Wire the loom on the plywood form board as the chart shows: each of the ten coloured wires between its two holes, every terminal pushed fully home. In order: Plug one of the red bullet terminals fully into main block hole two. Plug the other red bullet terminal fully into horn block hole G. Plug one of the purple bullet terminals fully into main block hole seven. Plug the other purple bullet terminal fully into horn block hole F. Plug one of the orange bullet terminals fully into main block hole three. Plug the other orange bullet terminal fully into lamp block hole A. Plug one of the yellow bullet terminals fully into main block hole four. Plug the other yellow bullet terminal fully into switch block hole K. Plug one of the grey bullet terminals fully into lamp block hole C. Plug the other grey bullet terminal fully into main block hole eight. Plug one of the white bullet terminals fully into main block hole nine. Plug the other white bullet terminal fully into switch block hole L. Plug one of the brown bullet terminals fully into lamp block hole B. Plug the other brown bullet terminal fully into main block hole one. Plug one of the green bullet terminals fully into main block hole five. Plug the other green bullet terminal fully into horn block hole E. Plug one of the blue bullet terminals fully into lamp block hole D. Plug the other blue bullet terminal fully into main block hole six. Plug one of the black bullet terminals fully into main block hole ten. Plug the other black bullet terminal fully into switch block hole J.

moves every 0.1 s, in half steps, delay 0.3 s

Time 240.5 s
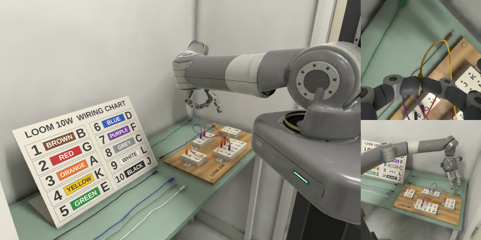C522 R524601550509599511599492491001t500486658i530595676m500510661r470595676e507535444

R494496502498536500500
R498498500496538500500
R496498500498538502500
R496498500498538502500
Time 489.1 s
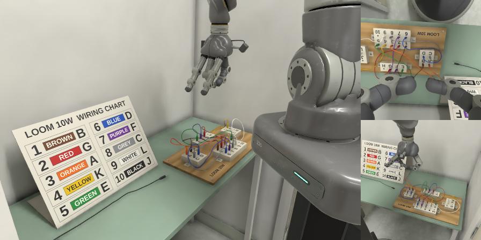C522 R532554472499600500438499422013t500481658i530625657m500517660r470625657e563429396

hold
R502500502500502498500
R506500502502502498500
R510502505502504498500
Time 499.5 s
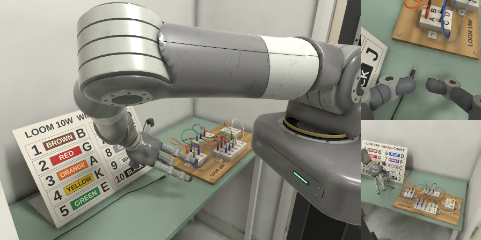C522 R482619441538574555588489454013t500481658i530625657m500517660r470625657e483513326

hold
R504506508
R507516516
R510528527
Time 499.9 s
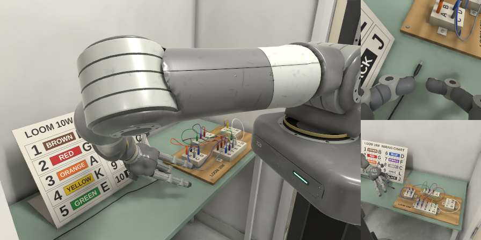C522 R480623441536572559590488459013t500481658i530625657m500517660r470625657e484516324

R514536531
R512536529
R509530521
R505524510
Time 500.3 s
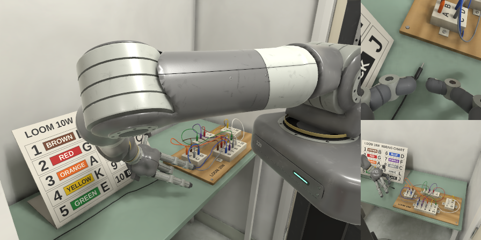C522 R482627445536572559590488459013t500481658i530625657m500517660r470625657e481521329

R502516502
R500510500
hold
Rt500499501
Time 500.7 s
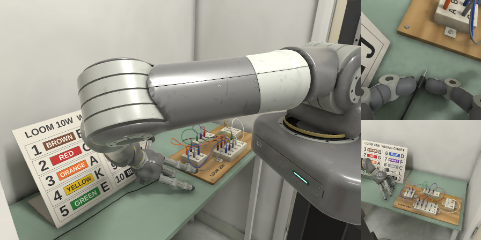C522 R484634449536573559590488459013t500481658i530625657m500517660r470625657e480525332

hold
R500504498
hold
Rt500503501m500496500
Rt500504501m500495500
Rm500495500
Rt500504500m500495500
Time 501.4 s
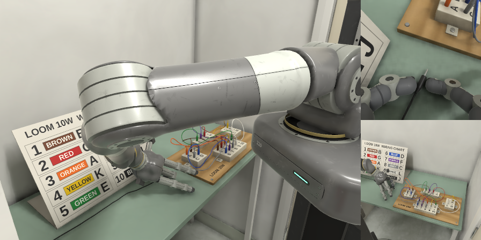C522 R484634449536573559590489459011t500482657i530625657m500517660r470625657e480525332

R502504500t500503500m500495500
Rt500499500m500498499
Rt500501498i500497502m500495496r500496503
R502500500i500495504m500494496r500494505
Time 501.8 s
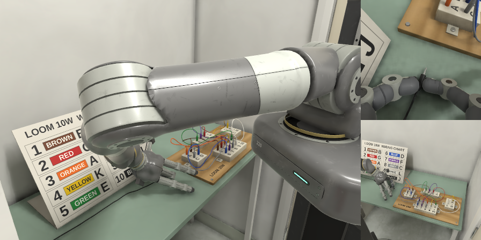C522 R483634449536573559590489459003t500486658i530625657m500512661r470625657e480525332

R502496500t500504498i500494505m500493496r500493506
R500486500t500505499i500492506m500493497r500492506
R500478500t500506498i500492506m500492496r500492506
R500470500i500492506r500492506
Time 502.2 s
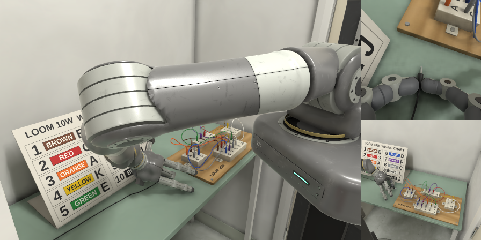C522 R484634449536573558590488459002t500485657i530620661m500510659r470622659e480524332

R500466502i500492505m500492496r500492505
R500472502t500504498i500492505m500493497r500492505
R500480500i500492505r500492505
R500490500i500492505r500492505
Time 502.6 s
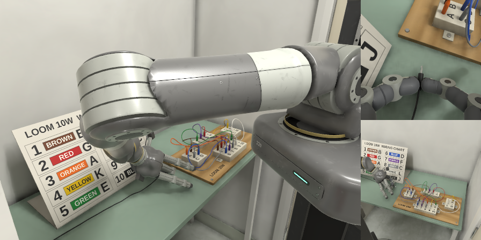C522 R484628449536573559590488459002t500486658i530611668m500511660r470612667e480520331

Ri500492505r500492505
Ri500493503r500491504
hold
R502496500498502502500m500493496r500495502
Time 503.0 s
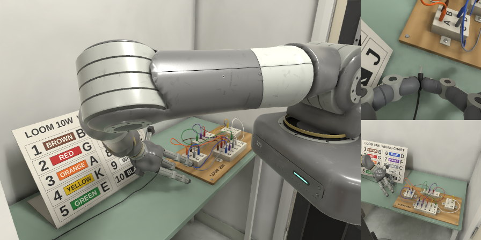C522 R484625449536573559590488459002t500486658i530601673m500510661r470602673e481518331

R504470502490510507500i500498501m500492495
R508442506481520511500t500505497i500498501e491398558
R519424513477526515500t500506497m500491494
R531416520477528517500
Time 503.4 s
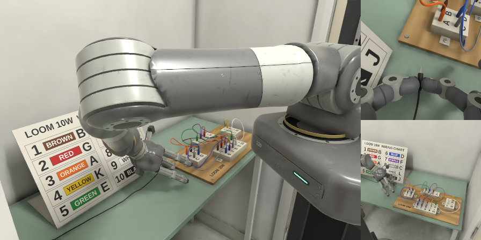C522 R484623449536575555589489457002t500486658i530596675m500510661r470595676e480514333

R541416526479526517500t500507496m500489493
R548420531479526517500t500508496m500487492
R554426535481526519500t500509495m500485491
R560432538481526521500t500510495m500484490
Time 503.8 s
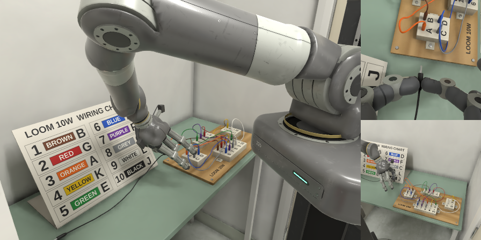C522 R490606452535587535581491442001t500486658i530595676m500510661r470595676e481488350

R564438540481526521500t500509495m500485491
R566442542483526521500t500506497i500498501m500490494r500499501
R568448542485526521500t500505497i500499501m500491494
R570452544485524521500
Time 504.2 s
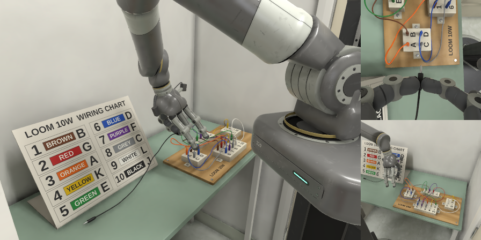C522 R502591460526595515569493428001t500486658i530595676m500511661r470595676e490467369

R573456546487524523500
R575460548487526523500
R577468549489524523500
R579474549489524525500
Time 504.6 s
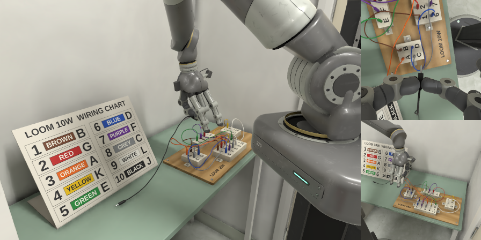C522 R517580470510599501555495417001t500486658i530594677m500511661r470594677e502455388

R579482549491524525500
R579488549493524526500i500500499r500501499
R579498549495524526500e549518589
R579510549495524526500e531544594
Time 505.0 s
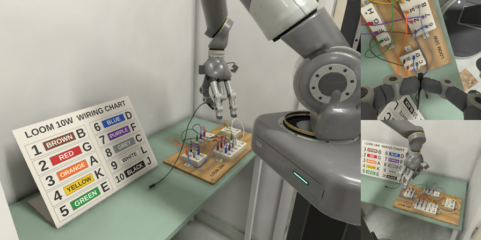C522 R534574480491599492540496408001t500486658i530594677m500511661r470594677e516451408

R575524548497522526500t500506497m500489494e526562598
R572536544496522528500t500507496i500501500m500487492e547556597
R568550540498524528500t500508495m500485491e571548592
R562564536500524528500t500510494m500484489
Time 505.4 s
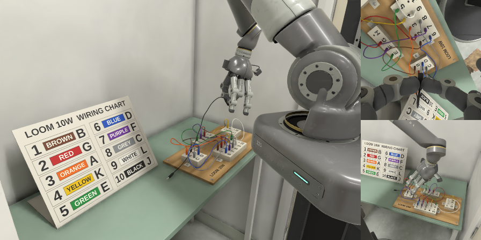C522 R550576491470595490524497403001t500486658i530594676m500511661r470595676e524459428

R546578529502524528500m500482488
R535586522503524526500
R523588513503524526500
R516586507504524526500
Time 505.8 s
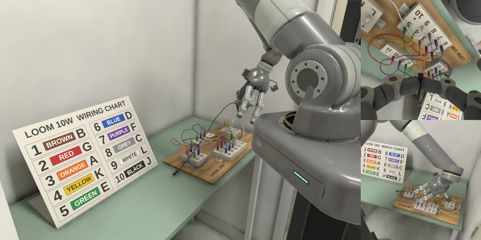C522 R563589499450586496506499400001t500486658i530595676m500511661r470595676e541470447

R508578502506524526500
R502564500506522526500
R498538500505516518500
R498514500
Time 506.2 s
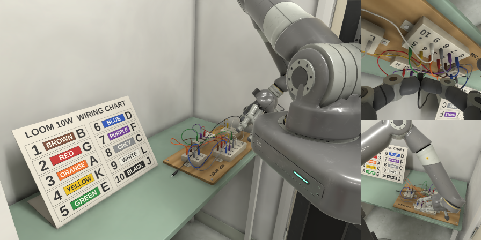C522 R567607502434574508489501401001t500486658i530595676m500511661r470595676e557484459

R496502498i500499500m500483489r500499500
Rt500507496m500488493r500499501
Rt500505497m500491494
hold
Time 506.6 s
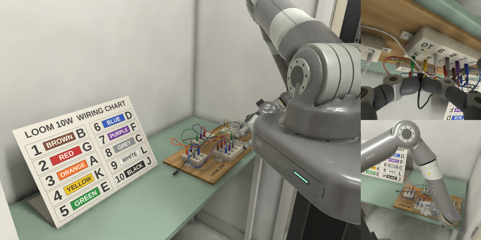C522 R567612502428568515482502402001t500486658i530595676m500511661r470594676e563488461

hold
R500512500500500502500
R500524500500500504500
R502530500500500506500
R502528502500500506500
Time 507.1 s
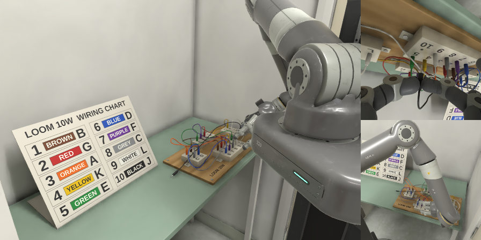C522 R567612502429568515482502402001t500486658i530594676m500511661r470594677e564489461

R500520500
R500512500
R500508500
R500506500
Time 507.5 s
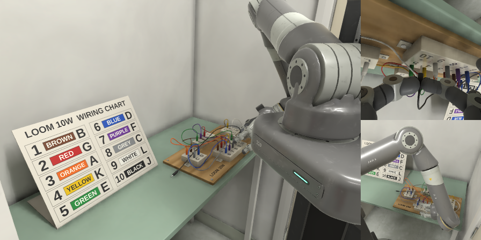C522 R567619503426565514482501402001t500486658i530594676m500511661r470594677e567494463

R500504500
R500504500
hold
hold
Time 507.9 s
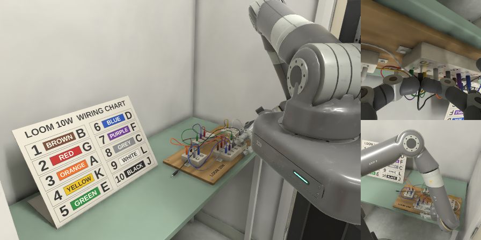C522 R567620503426565514482501402001t500486658i530594676m500510661r470594677e567496464

hold
hold
hold
R500502498t500508495i500503499m500487492r500503498
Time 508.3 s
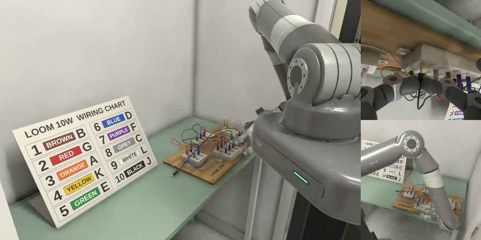C522 R567621503426566514482501402001t500486658i530594676m500511661r470594677e567496464

R500504498t500511493m500482488
R500506498t500513492m500480486r500502499
R498506498t500515490i500500501m500476483
R498508500t500517488m500473480r500499501
Rt500519487i500498501m500470477
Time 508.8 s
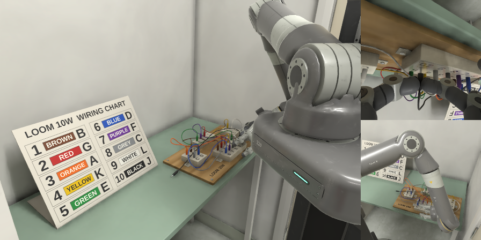C522 R567621502426565515482501402001t500486658i530596675m500511660r470596675e567496464

R500508498t500521484i500499500m500467473
R500506498t500523483m500464470r500499500
R498508500i500500499
R498510500i500499500
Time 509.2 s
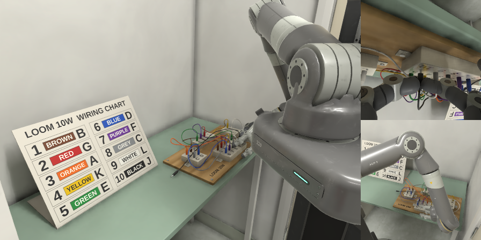C522 R567622502426565515482501402001t500486658i530595677m500511661r470595676e567497464

R498510500
R498510500
R498512500
R498514500
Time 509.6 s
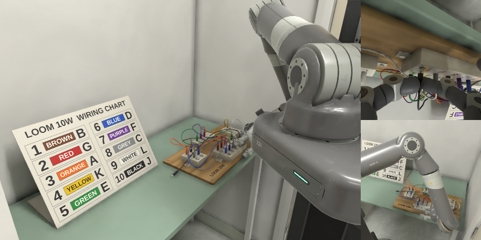C522 R567622503426565515482501402001t500486658i530594676m500511661r470595676e568497464

R498512500
R498510500
hold
hold
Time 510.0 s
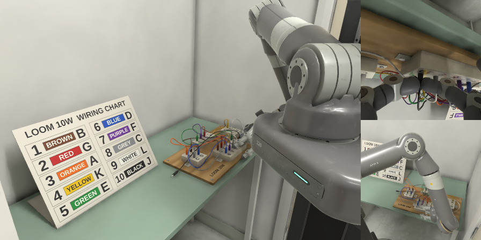C522 R567624503426565515482501402001t500486658i530594676m500511661r470595676e568498465

R498506500t500513492m500479487
R500502500t500499500m500499500
R500500500t500498500m500501500
R500496502t500497500m500503500
R508470508500498498500t500496500m500505500
R517438515498494494500t500495500i500511494m500507500r500511494
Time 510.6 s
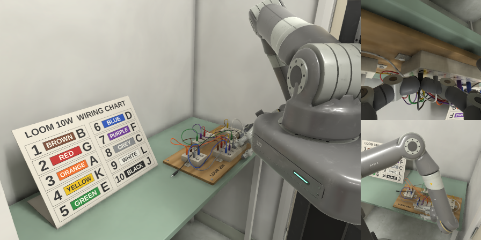C522 R567624502426566515482501402002t500485658i530594676m500510661r470595676e568498464

R513414515497486488500t500497500i500520489m500505500r500517491
R500402506497478482500r500517491
R471410488497474480500i500515490r500515490
R444428469497476480500i500512491r500514490e404436456
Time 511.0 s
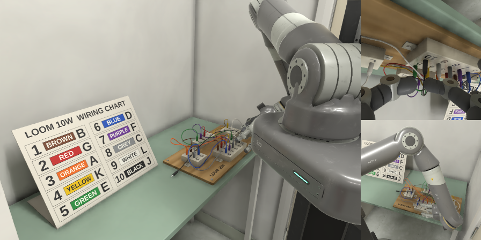C522 R569612505429569510487501401012t500481658i530603672m500517661r470603672e565489462

R425454452499476478500i500510492r500511491e393448450
R415476445499474478500r500507494e393458446
R411494441499474480500i500504497m500500499r500502498
R411506441501476480500r500505496
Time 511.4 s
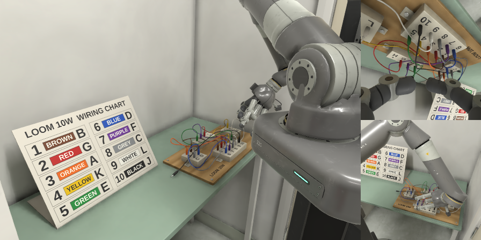C522 R559596499440580498505501400014t500481658i530621660m500518661r470622659e546475452

R413514441503476478500
R413518441503474478500r500503497
R415524441503474480500
R415526443505476480500
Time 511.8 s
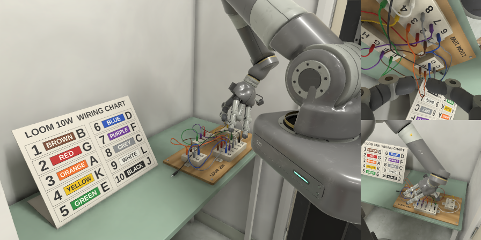C522 R541597486455588489523500403014t500480658i530625657m500517660r470624658e524469438

R417530441505476480500
R417534441507476480500e419516413
R419538443509476480500
R419538443509476480500
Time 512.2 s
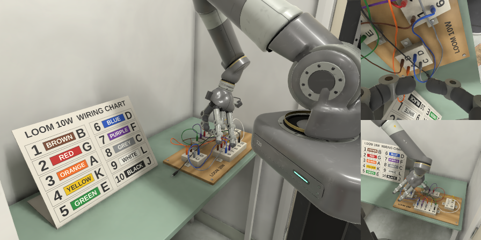C522 R523603472471595486541499409014t500480658i530625657m500517660r470624657e506469421

R421540445509476480500
R425546448511476483500
R433546454513476483500
R444544461513478485500
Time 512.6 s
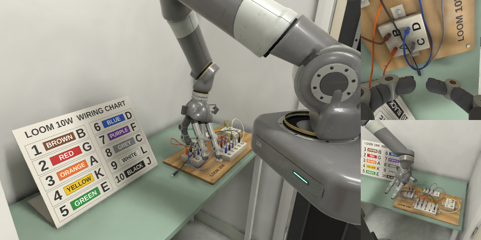C522 R506611460488599489557498418014t500480658i530625657m500517660r470624657e491474401

R462540472509482488500
R477534483507488490500
R488520493504494496500
R496508498
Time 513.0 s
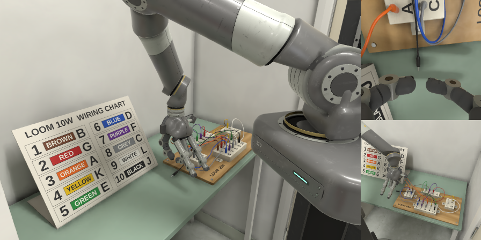C522 R494621451500600496569497428014t500480658i530625657m500517660r470625657e482482385

hold
hold
R502506502
R508516506
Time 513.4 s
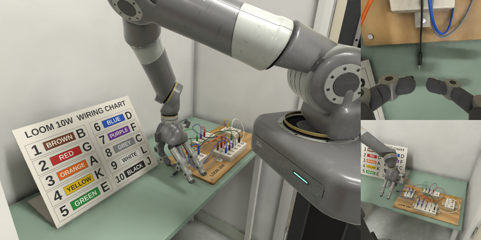C522 R492624451502600498571497430014t500480658i530625657m500517660r470625657e481485383

R513528513500504500500
R515538517500506500500
R513536513
R510528509500502500500
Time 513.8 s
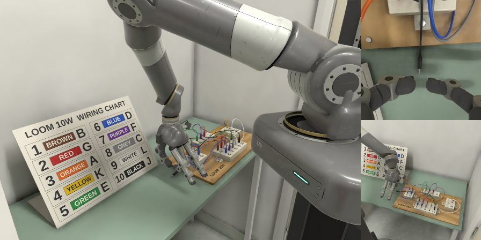C522 R494627452502600498570497429014t500480658i530625657m500517660r470625657e480487386

R504520504e494522506
R500514500
R500508500
R500504500
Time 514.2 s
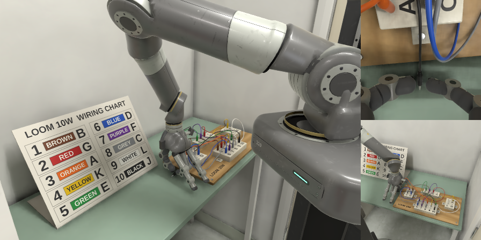C522 R496634454502600498569497428014t500480658i530625657m500517660r470625657e479493390

hold
hold
Rt500505499m500495500
Rt500505500
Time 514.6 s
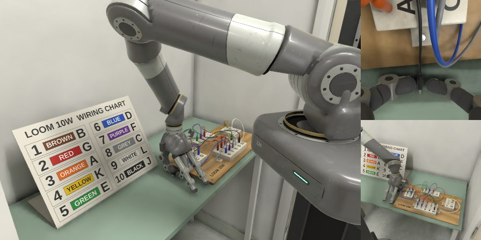C522 R496635454502600498569497428014t500481658i530625657m500517660r470625657e478494390

hold
Rt500504500m500495500
Rt500500499m500498499
Rt500503497i500497502m500493496r500495504
Rt500506495i500493506m500488492r500493506
